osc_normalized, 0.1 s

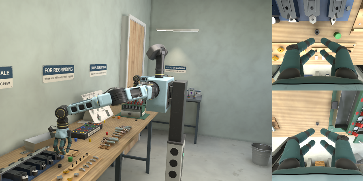R 372 -485 204, 0 -1 -100, 1 -100 1, 14, tips 19 -15 131, 19 15 131, -19 15 131, -19 -15 131. L 439 611 97, -1 0 -100, 1 -100 0, 14, tips 19 15 131, 19 -15 130, -19 -15 131, -19 15 131. Base. Camera -279 1637 623, 29 -95 -14, -95 -30 5

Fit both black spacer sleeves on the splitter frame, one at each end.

[0.001, -0.004, -0.002, 0.004, 0.001, 0.000, 0.75, 0.000, 0.000, 0.000, 0.000, 0.000, 0.000, 0.000, 0.000, 0.000, 0.000, 0.000, 0.000, 0.000, -0.004, 0.002, 0.000, 0.000, 0.000, 0.75, 0.000, 0.000, 0.000, 0.000, 0.000, 0.000, 0.000, 0.000, 0.000, 0.000, 0.000, 0.000, 0.000, 0.000, 0.000]
